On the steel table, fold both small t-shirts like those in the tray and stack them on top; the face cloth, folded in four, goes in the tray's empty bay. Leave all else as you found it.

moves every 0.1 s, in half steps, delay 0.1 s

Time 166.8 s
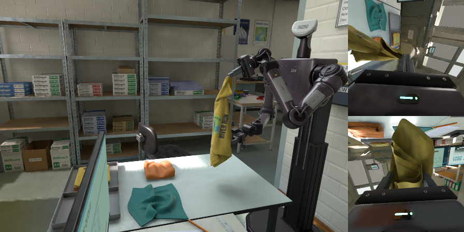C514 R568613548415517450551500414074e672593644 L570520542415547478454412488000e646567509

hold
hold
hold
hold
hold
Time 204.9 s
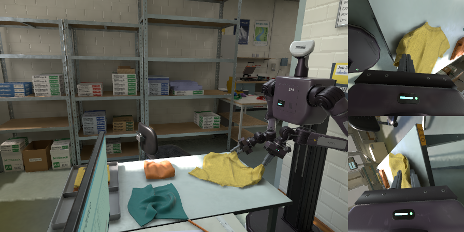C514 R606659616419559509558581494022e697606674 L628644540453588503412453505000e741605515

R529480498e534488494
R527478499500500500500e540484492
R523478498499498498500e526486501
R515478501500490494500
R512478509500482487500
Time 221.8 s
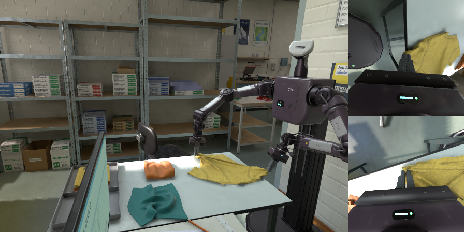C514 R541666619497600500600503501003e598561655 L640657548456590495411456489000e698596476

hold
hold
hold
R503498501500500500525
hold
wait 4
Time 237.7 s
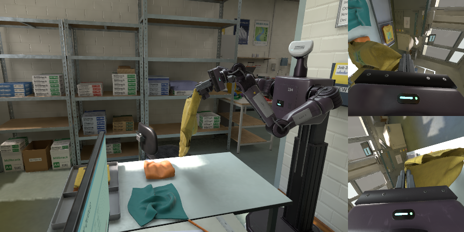C514 R523564608414551491551585491004e611530684 L528535528409541495460409498000e635583524

R526538484471502496500 L524490508
R527542482468502494500 L526490508500498500500
R530544478466502495500e509524520 L526488508
R532542478466504495500e513524519 L526488508500498500500
R534540475466504495500e510524516 L529488509501496502500
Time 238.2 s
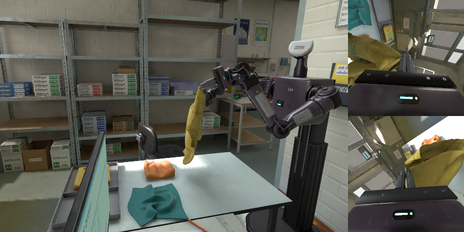C514 R529574603416550480554578469004e614536689 L533532531409540493460408497000e635584524

R533538473466502495500 L529488509
R535536473466502495500 L527490511500498500500
R537534472466502495500 L527490511500498500500
R536534470466502495500 L527488511499498503500
R537534467468504494500 L529488511500496500500
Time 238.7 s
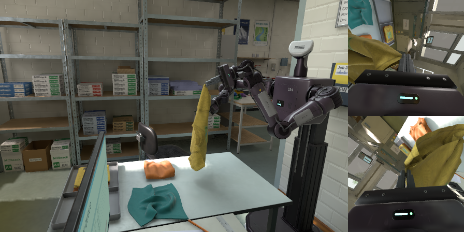C514 R539586596417545466556559442004e618544695 L541529534408539491461408496000e636585522

R540532462468502494500 L529488511500496500500
R541532455466502495500 L529488511
R542532453466502495500e486522486 L529488511501498502500
R543528448467502497500 L528488513501496502500
R544526446467504497500 L530488513
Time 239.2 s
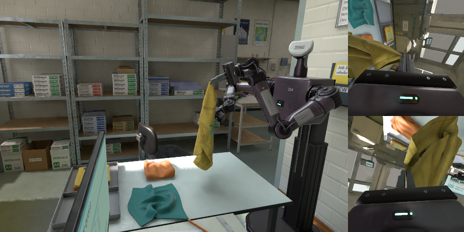C514 R549596584418536455556535425004e616551692 L548527538408538488462408495000e636584519

R543526444466504495500 L530488513500498500500
R542524445469502496500 L528490513500496500500
R537520450473502497500e471534449 L526490512
R534516458476504498500 L522492509501498502500
R529510464480502499500 L517494507
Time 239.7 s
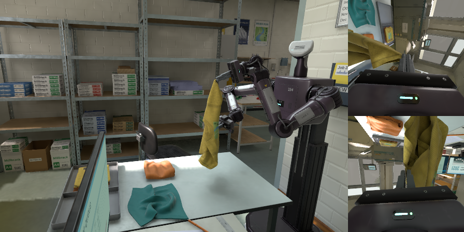C514 R560603570418526449555510417004e608562679 L555524542409538485463407494000e635582518

R524508472484502497500 L515494505500498500500
R517504481489502498500 L512494504
R510502488
R506502494498500501500 L504498501
L504498501
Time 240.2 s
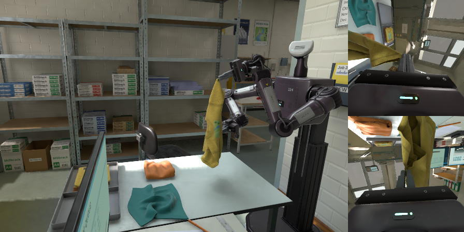C514 R564605564418521447554500416004e606567673 L558523543409538484463407493000e635582517

hold
hold
hold
hold
hold
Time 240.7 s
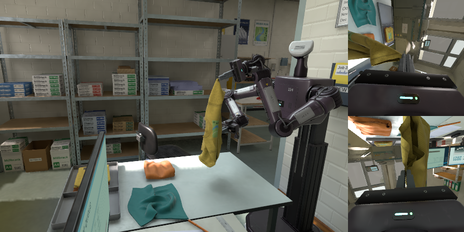C514 R564605564418521447554500416004e606567673 L558523543409538484463407493000e635581517

hold
hold
hold
hold
hold
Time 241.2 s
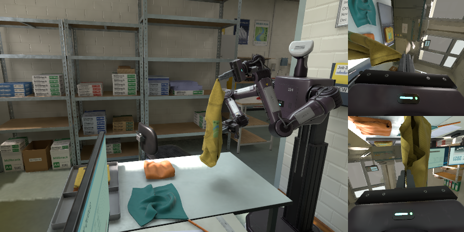C514 R564605564418521447554500416004e606567673 L558523543409538484463407493000e635581517

hold
hold
hold
hold
hold
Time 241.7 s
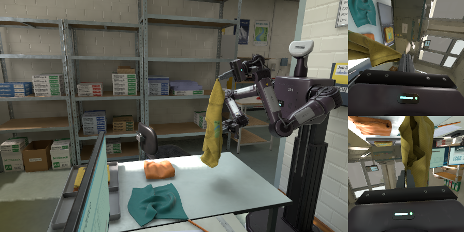C514 R564605564418521447554500416004e606567673 L558523543409538484463407493000e635582517

hold
hold
hold
hold
hold
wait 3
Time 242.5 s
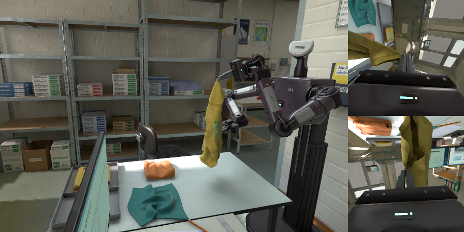C514 R564605564418521447554500416004e606567673 L558523543409538484463407493000e635582517

hold
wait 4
R504498499500500500540
R504498499500500500540
R502498499500500500540
R502498499500500500540
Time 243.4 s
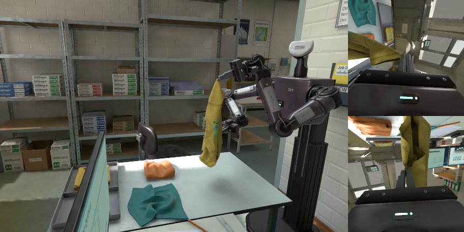C514 R564605564418521447554500416004e606567673 L558523543409538484463407493000e635582517

R504498501500500500540
R504498501500500500532
hold
hold
hold
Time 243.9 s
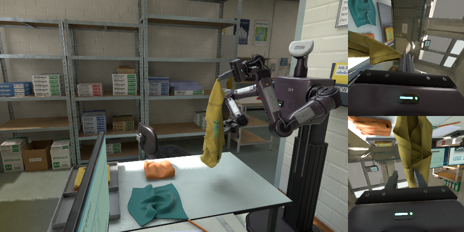C514 R564605564418522447554500416044e606567673 L558523543409538484463407493000e635582517

hold
hold
R507498502
R512498504
R515496507
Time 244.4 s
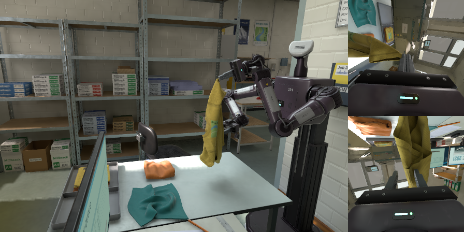C514 R565605564418522447554500416044e607567674 L558523543409538484463407493000e635582517

R516494509
R519494510e501498504
R520496510e501498504
R518496508e501498502
R515496505
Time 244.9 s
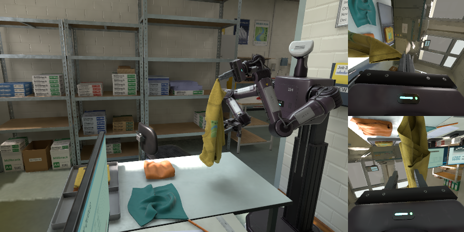C514 R569604567418522447554500416044e607566675 L558523543409538484463407493000e635581517

hold
hold
hold
hold
hold
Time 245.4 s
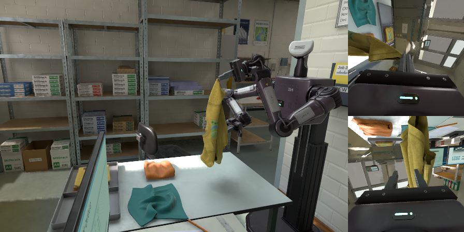C514 R569604567418522447554500416044e607566675 L558523543409538484463407493000e635581517

hold
hold
hold
hold
hold
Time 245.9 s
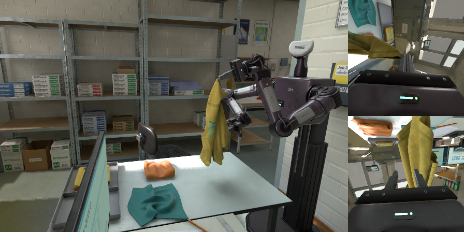C514 R569604567418522447554500416044e607566675 L558523543409538484463407493000e635581517

hold
hold
hold
hold
hold
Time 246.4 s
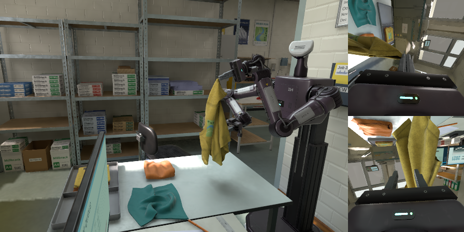C514 R569604567418522447554500416044e607566675 L558523543409538484463407493000e635581517

hold
hold
hold
hold
hold
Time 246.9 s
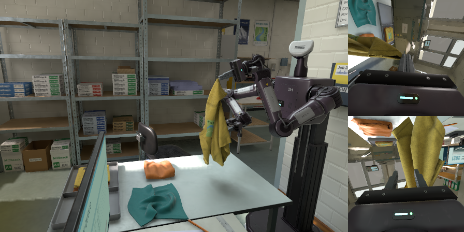C514 R569604567418522447554500416044e607566675 L558523543409538484463407493000e635581517

hold
hold
hold
hold
hold
hold
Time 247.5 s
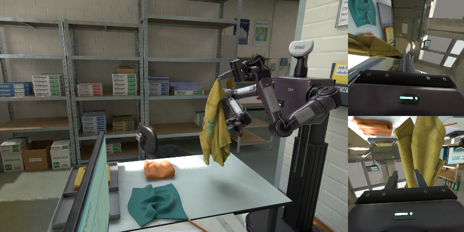C514 R569604567418522447554500416044e607566675 L558523543409538484463407493000e635581517

hold
hold
hold
hold
hold
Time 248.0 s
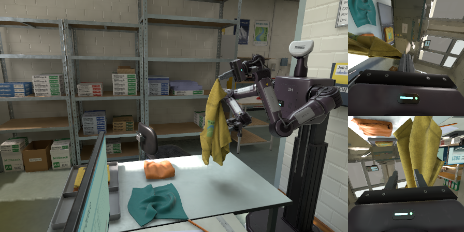C514 R569604567418522447554500416044e607566675 L558523543409538484463407493000e635581517

hold
hold
hold
hold
hold
